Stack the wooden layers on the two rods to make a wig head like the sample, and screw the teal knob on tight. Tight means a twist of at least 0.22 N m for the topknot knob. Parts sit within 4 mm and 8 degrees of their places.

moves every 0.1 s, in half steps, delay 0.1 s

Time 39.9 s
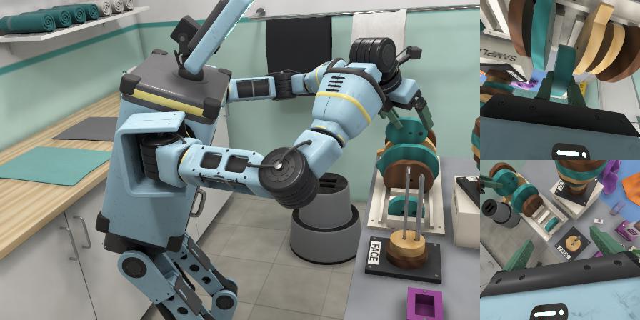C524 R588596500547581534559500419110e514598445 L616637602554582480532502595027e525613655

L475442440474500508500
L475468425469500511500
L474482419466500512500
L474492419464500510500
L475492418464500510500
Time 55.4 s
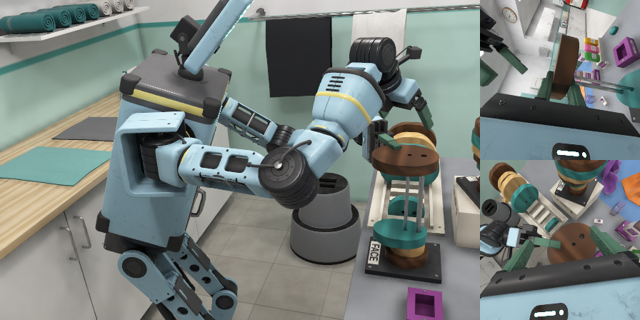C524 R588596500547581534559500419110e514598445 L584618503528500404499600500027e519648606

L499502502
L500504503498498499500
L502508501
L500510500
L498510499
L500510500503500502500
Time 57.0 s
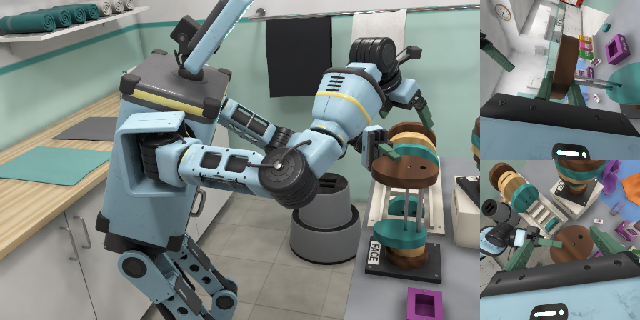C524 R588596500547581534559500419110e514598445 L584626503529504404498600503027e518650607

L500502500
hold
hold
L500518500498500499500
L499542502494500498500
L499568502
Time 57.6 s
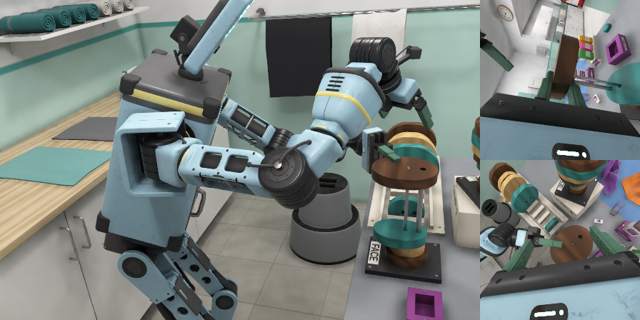C524 R588596500547581534559500419110e514598445 L584628503529502404499600502027e517652606

L500582500498500499510
L500592500
L498594499
L498582499
L499562502
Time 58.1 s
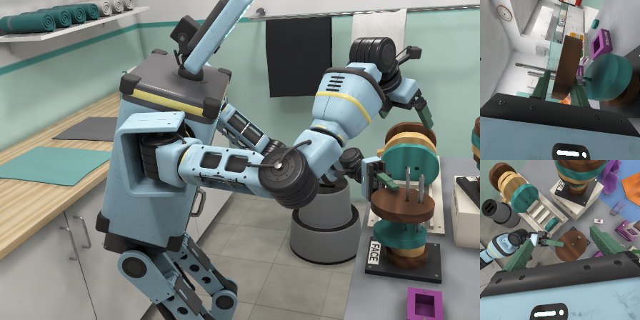C524 R588596500547581534559500419110e514598445 L584651503529500404499600500037e508660603

L497538513
L493520522
L491506531
L490500530
L493500522
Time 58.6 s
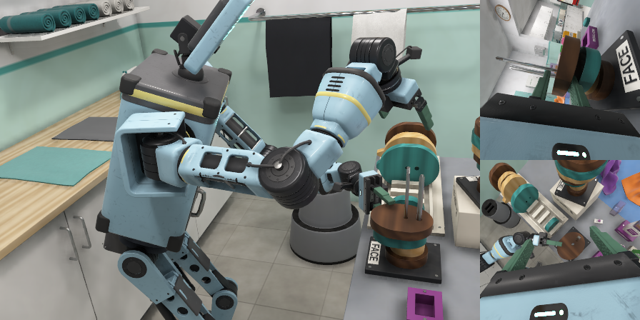C524 R588596500547581534559500419110e514598445 L583660507529500404499600500037e504664604

L496500515
L497498518
L493498522
L492498524
L494500521e497504523
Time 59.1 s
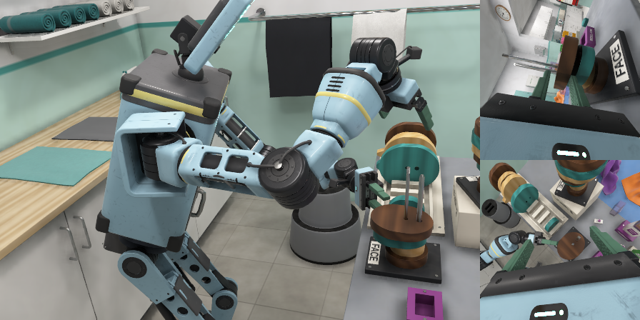C524 R588596500547581534559500419110e514598445 L581660513529500404499600500037e502666609

hold
hold
L498500499
hold
L498500506
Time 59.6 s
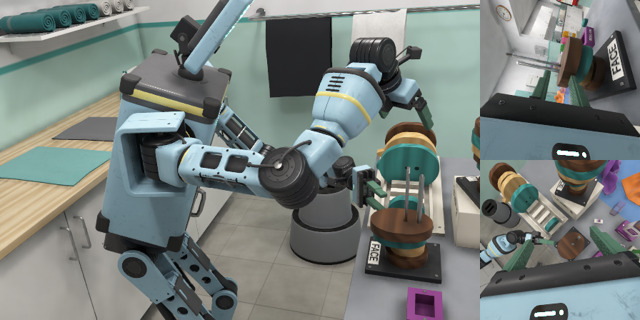C524 R588596500547581534559500419110e514598445 L580660516529500404500600500037e502667612

L497498533506500499500
L498496564514500495503
L506492580525500491500
L512486583533500490500
L518482582536500490500
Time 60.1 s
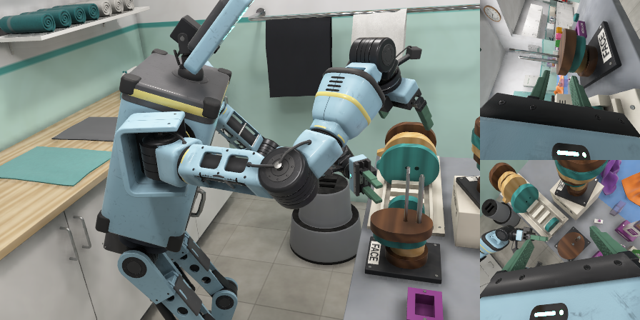C524 R588596500547581534559500419110e514598445 L581658529529512405504599513040e503666624

L518486582536500490500
L519484583535502487500
L520484586535502487500
L519484583536500490500e519448560
L521486584537500488503
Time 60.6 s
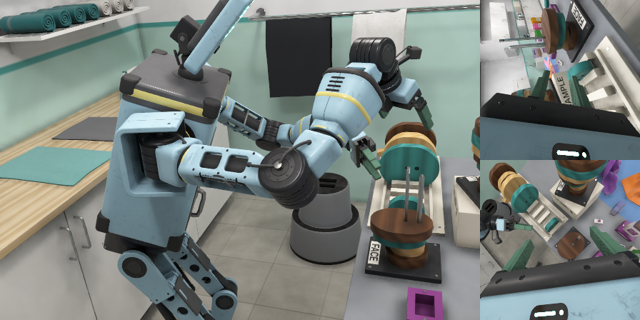C524 R588596500547581534559500419110e514598444 L586654552532538413515588544040e509655643

L524486584537500488500
L527492584537500488500
L531494582537500488500
L534496584537500488500
L538500582536500490500
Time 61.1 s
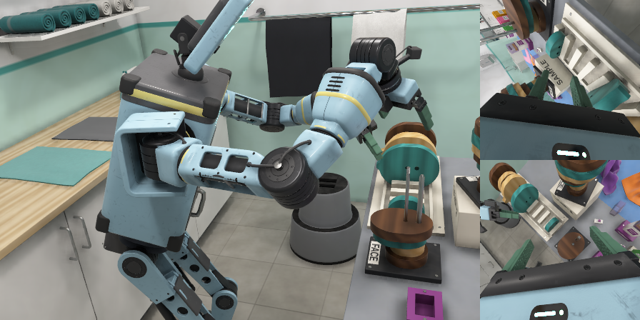C524 R588596500547581534559500419110e514598444 L592651572537559429523569569043e513642655

L540504579536502490500
L542504580537500488500
L545504580537500488500
L543506579536500490500
L543504581537500488500
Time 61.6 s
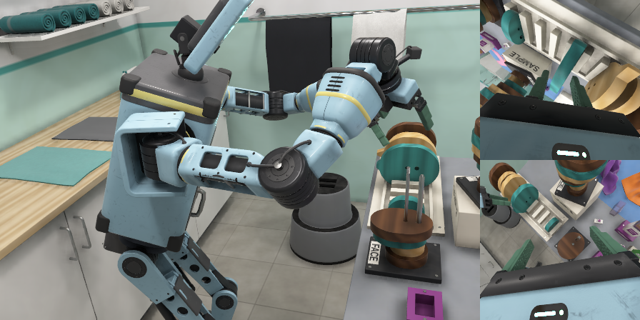C524 R588596500547581534559500419110e514598445 L604652596545576454530536588043e516632659

L543504581535500487500
L541502577534500488500e508472506
L534502564530500490500e506476505
L527500546522500491500e506484502
L515502527512498494500
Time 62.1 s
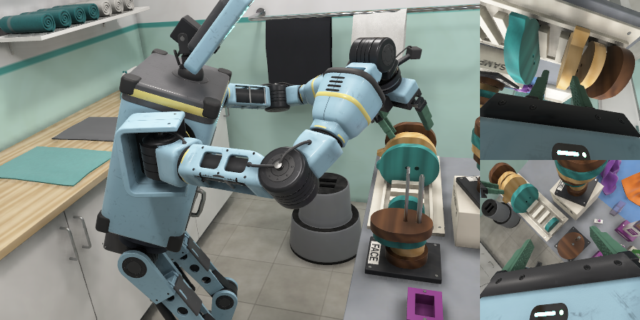C524 R588596500547581534559500419110e514598445 L614652615553582477533505594043e518625661

L507500513507498498500
hold
hold
hold
L510514500
L521526499
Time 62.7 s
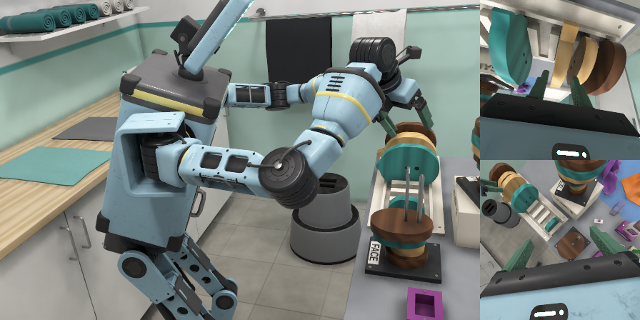C524 R588596500547581534559500419110e514598445 L616653618554582481532501595043e519624661

L526536495
L526538492
L522536491
L519528492
L511516496
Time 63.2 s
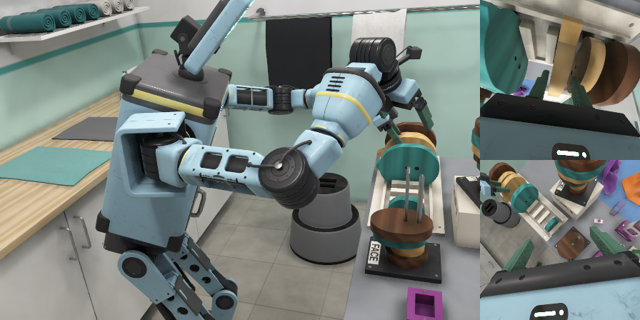C524 R588596500547582534559500419110e514598445 L622661616554582481532501595043e522627654

hold
hold
L500500500500500500460
L500500500500500500460
L500500500500500500466
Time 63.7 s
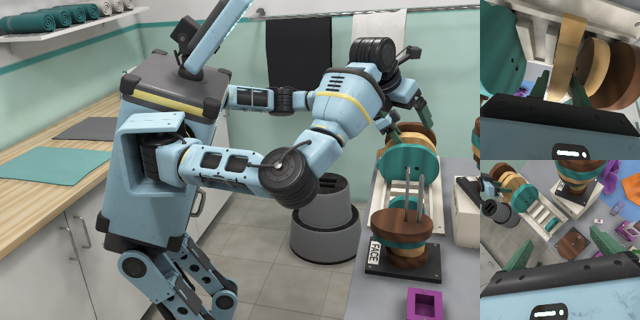C524 R588596500547581534559500419110e514598445 L623664616554582481532501595034e522627653

hold
hold
hold
L502472501
L500442503
L498414503
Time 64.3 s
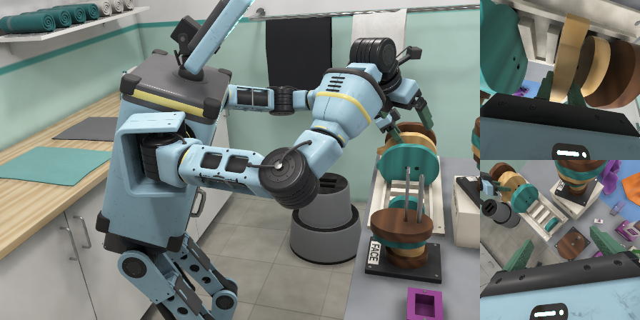C524 R588596500547582534559500419110e514598445 L624660616553582481532501595027e522627653

L491404505
L488390503
L484388498497500500500e504450511
L478400473488500503500e508456503
L473422446477500507500
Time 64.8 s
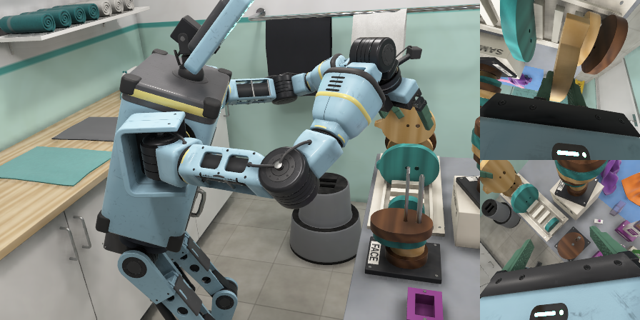C524 R588596500547581534559500419110e514598445 L621636616554582481532502595027e524616655

L473452424470500510500
L473474411465500509500
L472490408464500510500
L472492408463502512500
L472490408463502512500
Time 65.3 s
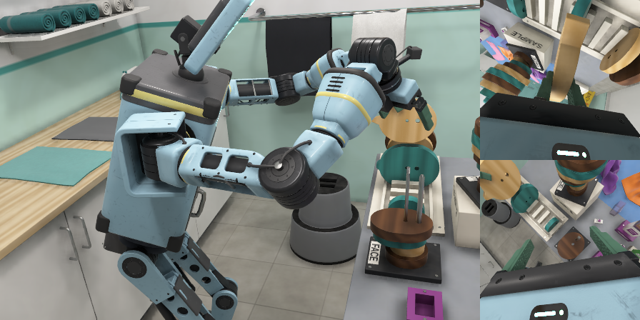C524 R588596500547582534559500419110e514598445 L613624594546577456530533589027e527615651

L474490406463500512500e504524475
L474488406463500512500e504524475
L474490409463500512500
L474490409463500512500
L474486409463500512500
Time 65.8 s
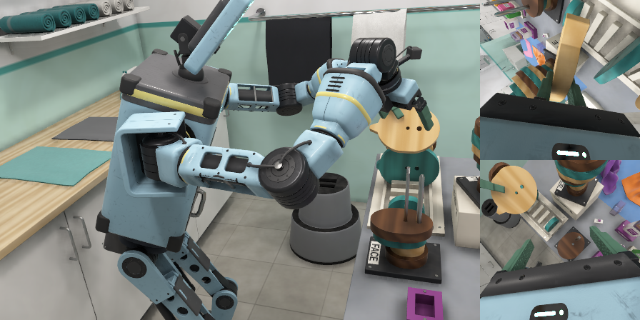C524 R588596500547582534559500419110e514598445 L606622569537563432524564573027e528622644

L473486411463500512500
L473486411464500510500
L473488411463500512500
L473488411463500512500
L473486411463500512500
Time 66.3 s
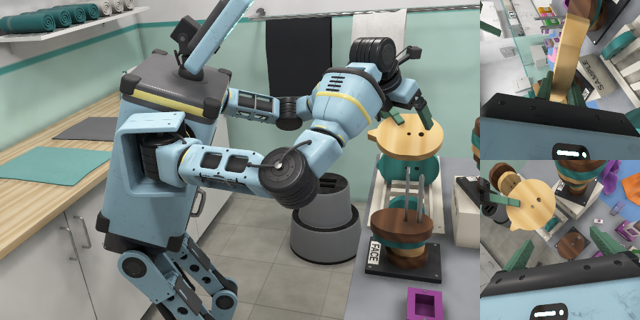C524 R588596500547582534559500419110e514598445 L599618545531541414515587547027e527632633

L474484412461500511500e489536451
L473486411463500512500
L473488411464500510500
L470492404464500510500
L469498403470500510500
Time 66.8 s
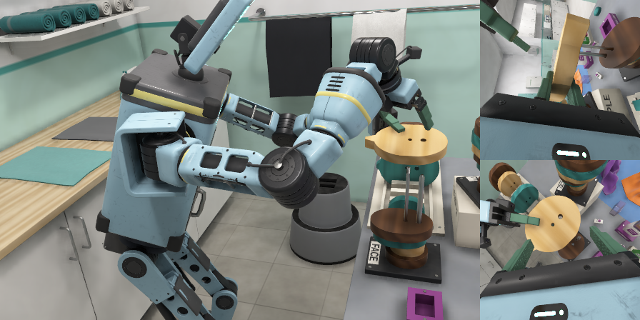C524 R588596500547582534559500419110e514598445 L592615521528513405505599515027e524642618

L472504412477500507500
L477506434484500505500
L487510465
L496510489497500500500
L499510502
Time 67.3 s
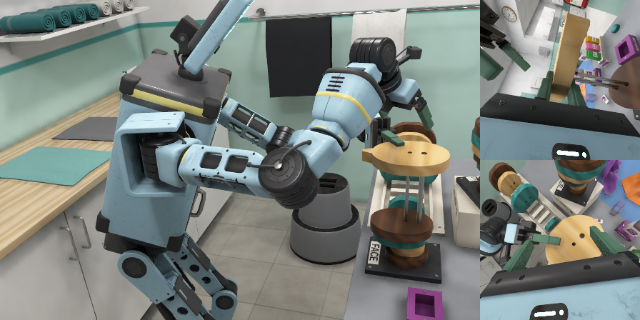C524 R588596500547581534559500419110e514598445 L586617504528501404499600500027e519648604

L499506502
L500500500498500499500
hold
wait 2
L499502502
L500504503
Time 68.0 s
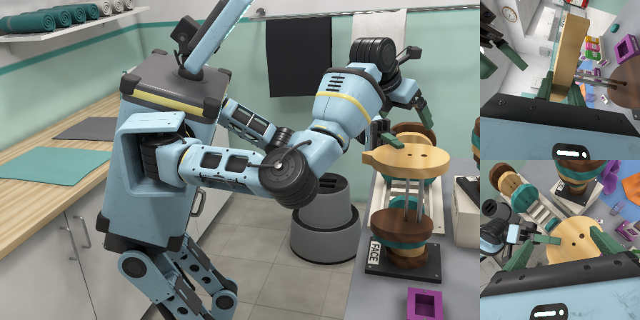C524 R588596500547581534559500419110e514598444 L586619504528500404499600500027e518649604

L500508503
L500508500
L500510500
L500508497502500501500
L501510498506500502500
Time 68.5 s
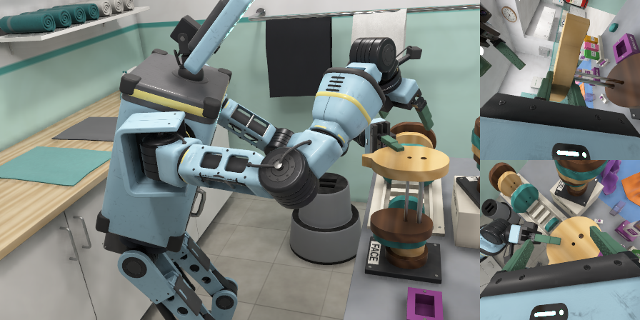C524 R588596500547581534559500419110e514598444 L586621504528500404499600500027e518650604

L500508500506500502500
L500510500504500501500
L501510498
L500510500
L500510500
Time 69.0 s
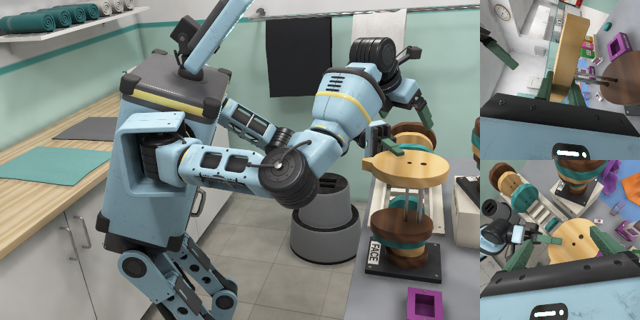C524 R588596500547581534559500419110e514598445 L586623504528505404498600504027e518650604

L500510500498500499500
L500510500496500499500
L500510500
L500506500496500499500
hold
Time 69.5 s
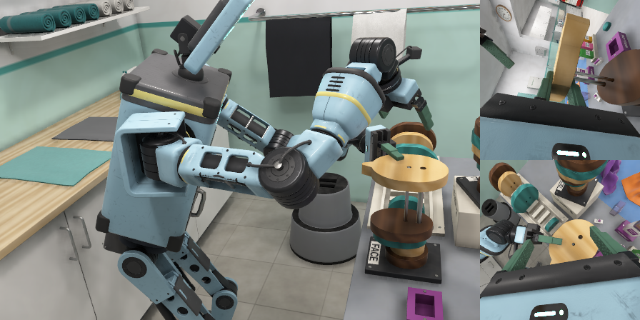C524 R588596500547581534559500419110e514598444 L586627504528503404498600503027e517651604

hold
hold
hold
L499514502496500499500
L499532502
L500554500496500499500
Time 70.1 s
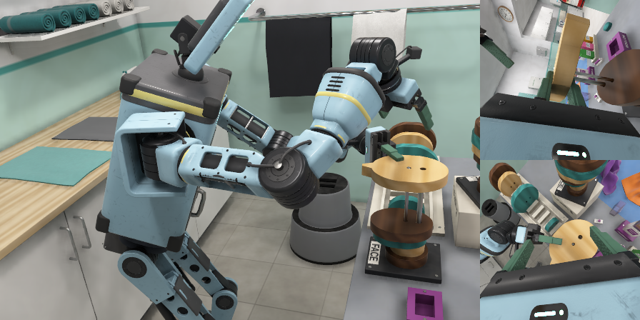C524 R588596500547581534559500419110e514598445 L586628504528501404499600501027e516652604

L500562500498500499510
L498576499500500500509
L500574500
L500568500
L499550502
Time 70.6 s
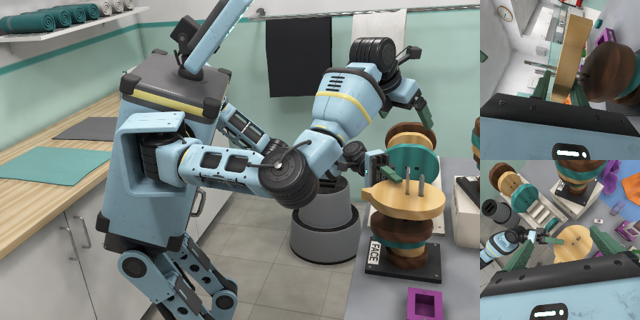C524 R588596500547581534559500419110e514598445 L586646504528500404499600500036e510659601

L495528514
L491510528
L490504535500500500503
L492504534e492514534
L495502526e495510526
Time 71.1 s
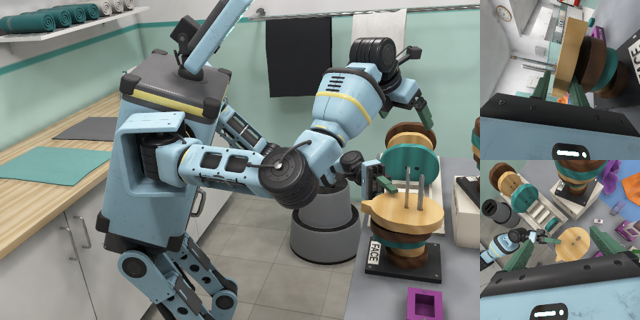C524 R588596500547581534559500419110e514598445 L585653509528500404499600500036e506663604

L495500516e495506516
L494500518e492506517
L493498522
L493500522
L494500518
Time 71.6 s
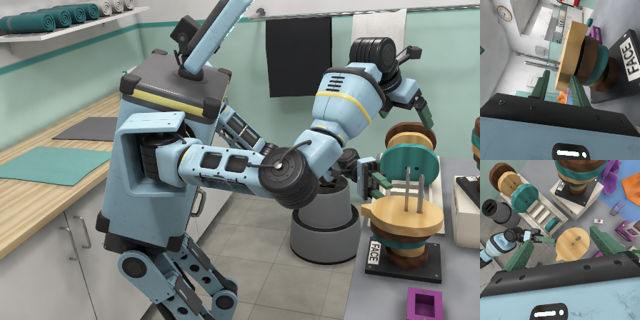C524 R588596500547581534559500419110e514598444 L583653515528500404499600500039e505665610

L497500510
L499500504
hold
hold
L498500529507500498500
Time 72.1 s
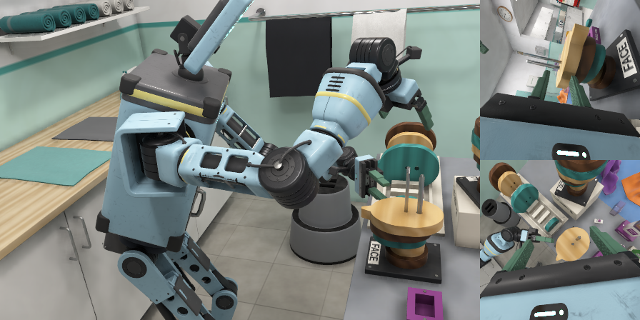C524 R588596500547581534559500419110e514598444 L582653518528500404499600500039e504666612

L499500557516500495500
L507500566525500491500
L515500559531500489500
L518500555534500488500
L521500554537500488500
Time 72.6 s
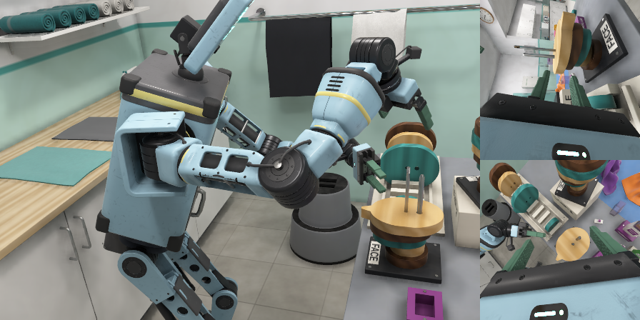C524 R588596500547581534559500419110e514598445 L584653532529518406506598520039e506663625

L520500556537500488500
L520498559537500488503
L520498559536500490500
L522498557536500490500
L520500556535500487500
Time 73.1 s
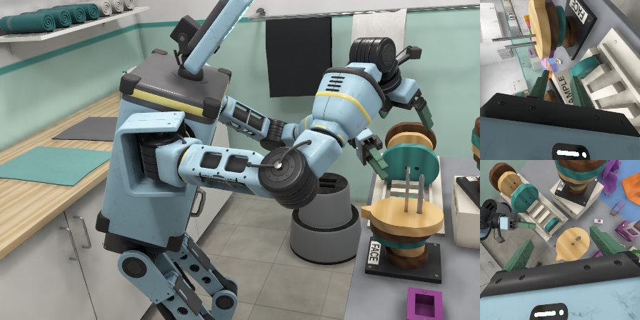C524 R588596500547581534559500419110e514598445 L590652547532544416516584551042e513653636

L520498556535502487500
L522496560537500488500e520456530
L522498560536500490500e518456529
L520498559536500490500
L520496559536500490500
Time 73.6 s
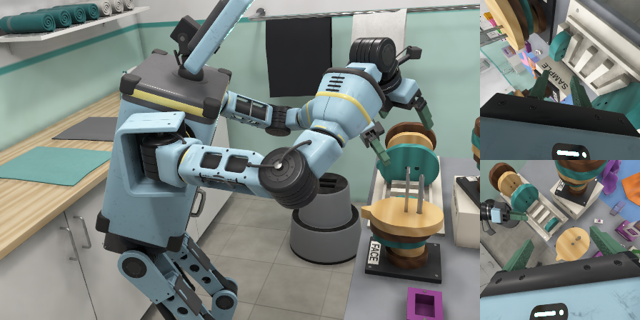C524 R588596500547581534559500419110e514598444 L595652561538564433525563573042e519642645

L522494560535500487500
L522496560535500487500
L521496561537500488500
L521494561536500490500
L521494561537500488500
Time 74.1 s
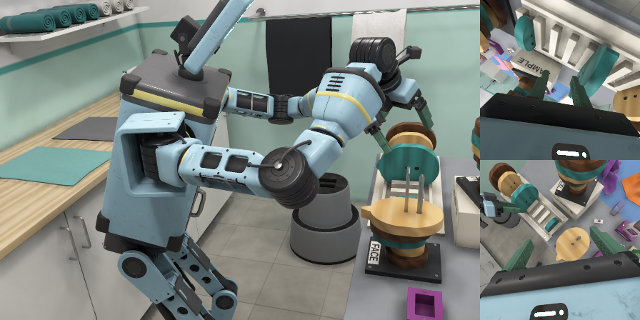C524 R588596500547581534559500419110e514598445 L601651579546578459531529590042e521633649

L520494559534500488500
L517492546527500491500
L513496535522500494500
L509496522514500495500
L503500510
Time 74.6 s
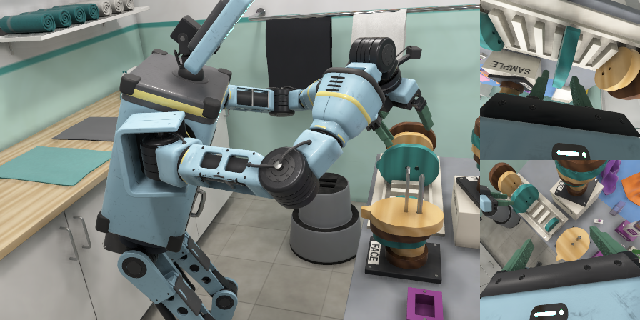C524 R588596500547581534559500419110e514598445 L605649591553582479532504595042e522627652

hold
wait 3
L511516496
L520530493
L527542491
L530542490
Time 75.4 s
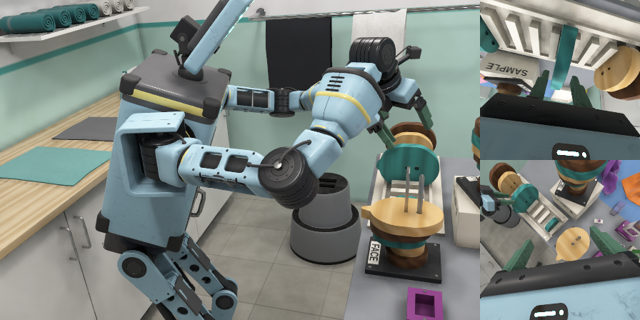C524 R588596500547581534559500419110e514598445 L608652591553582480532501595042e523628651

L527542491
L522534494e506502482
L512520497
hold
hold
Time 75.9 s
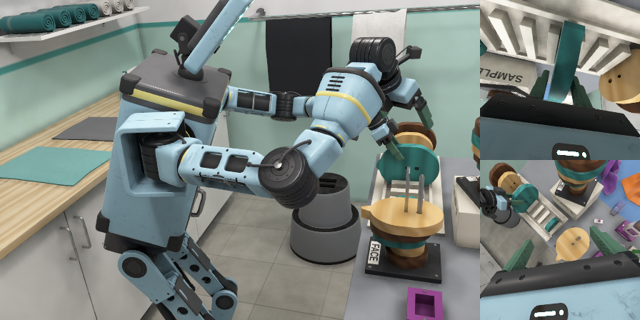C524 R588596500547581534559500419110e514598445 L614662589554582481532501595042e524630645

L498500499500500500460
L500500500500500500460
L500500500500500500464
hold
hold
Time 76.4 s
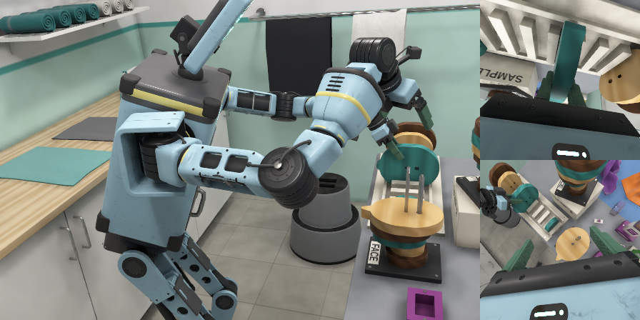C524 R588596500547581534559500419110e514598444 L614662589554582481532501595027e524630645

hold
L500472500
L500444497
L497426485492500501500
L488430470484500505500
L481440453473500509500
L481454443467500510500
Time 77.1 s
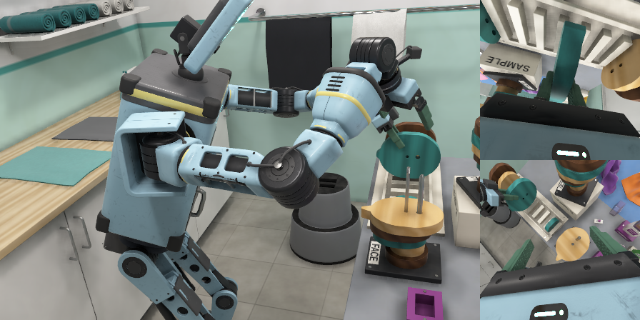C524 R588596500547581534559500419110e514598444 L613649586551582476532508594027e526625645

L482464438464500510500
L482462438463500512500
L482460438463498512500
L482462438464498510500e503508487
L481462440464500510500
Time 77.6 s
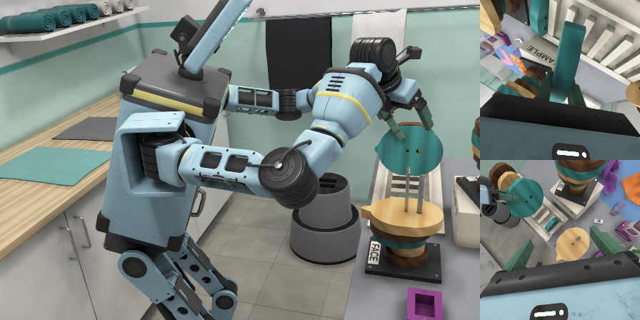C524 R588596500547582534559500419110e514598444 L608638570543575450529541587027e528627639

L481460440463500512500
L481460440461500511500
L482462441464500510500
L482458441464500510500
L481458440463500512500
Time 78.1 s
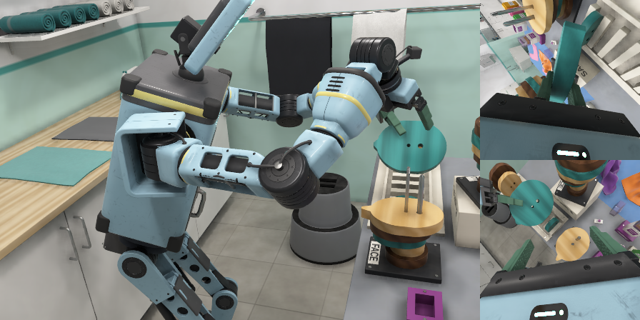C524 R588596500547581534559500419110e514598445 L603628554536559427523570568027e528630634

L481460440463500512500
L482458441463500512500
L481460440463500512500
L480464434463500512500
L474478422464500510500
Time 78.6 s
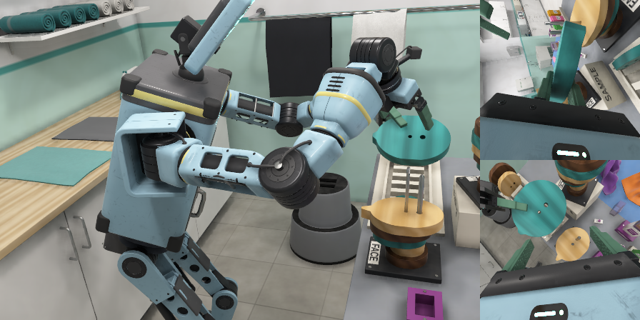C524 R588596500547582534559500419110e514598445 L599618539531538413514589543027e527636625

L470490411464500510500
L466502400464500510500
L466508400467500510500e470540434
L470510414471500508500e471532442
L477508434478500506500
